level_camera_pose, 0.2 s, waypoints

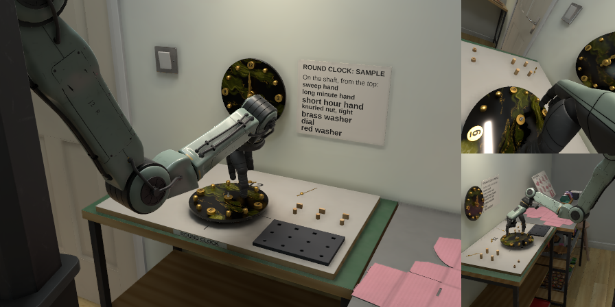R 7 576 1208, 0 100 0, -25 0 97, 61, tips 20 2 148, 19 110 150, 8 52 90, -13 48 80. Base. Camera 1517, -1 38 93, 100 2 0
R502644552500600500475500597061t500500500i500500500m500500500r500500500 B500500500

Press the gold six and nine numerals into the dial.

R492644550500600500474500597061
